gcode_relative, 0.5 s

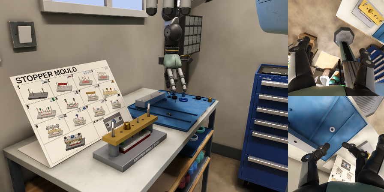R 383 -322 155, 0 2 -100, -39 92 2, 31, tips 0 -25 145, 23 102 129, 0 24 146, -23 103 129. L 372 240 446, 0 0 -100, 0 -100 0, 126, tips 0 76 145, 23 -74 147, 0 -74 147, -23 -74 147. Base. Camera 355 640 418, 15 -94 -31, -99 -15 1

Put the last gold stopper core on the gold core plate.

T1 G91 G1 X-68.0 Y-96.1 Z-9.6 A0.5 B0.1 C-14.1 S31.0
T2 G91 G1 X0.0 Y-0.3 Z0.1 A0.1 B0.0 C0.0 S126.1
